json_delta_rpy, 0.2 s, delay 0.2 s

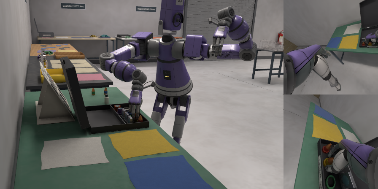R 552 10 32, 0 0 -100, 98 21 0, 30, tips 15 25 124, 24 69 125, 6 69 126, -10 40 65. L 351 364 383, 0 0 -100, -100 0 0, 96, tips 15 12 123, 21 -106 124, 4 -106 125, -13 -107 122. Base. Camera 1854 599 556, -88 -38 -27, -41 91 3

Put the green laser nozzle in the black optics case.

{"right": {"position": {"x": -0.1, "y": 0.1, "z": 14.6}}}
